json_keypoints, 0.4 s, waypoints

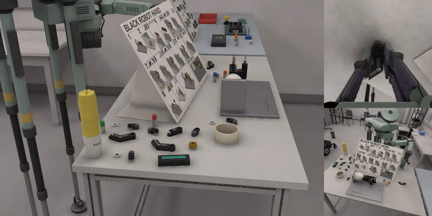R 612 6 37, 0 0 -100, -10 -100 0, 20. Base. Camera -427 -1514 609, 51 74 -43, 82 -58 -2
{"arm": {"points": [612.5, 5.9, 157.4, 614.2, 26.0, 37.4, 610.2, -14.1, 37.4]}, "base": [0.0, 0.0, 0.000]}

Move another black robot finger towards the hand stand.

{"arm": {"points": [622.7, 5.1, 205.4, 626.9, 14.0, 85.3, 618.0, -3.9, 85.4]}, "base": [-0.4, 0.5, 0.000]}
